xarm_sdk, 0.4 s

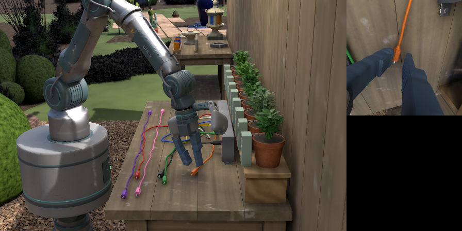R 498 -337 43, 20 -10 -97, 88 -42 23, 22. Base. Camera 425 -1588 610, 0 95 -31, 100 -1 -3
arm.set_servo_cartesian([497.9, -337.1, 42.9, 167.0, 0.2, 64.4])
arm.set_gripper_position(208)
base.move(0.0, 0.0, 0.0)

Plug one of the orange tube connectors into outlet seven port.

arm.set_servo_cartesian([502.1, -332.0, 13.5, 166.9, 0.2, 64.4])
base.move(0.1, 0.0, 0.0)
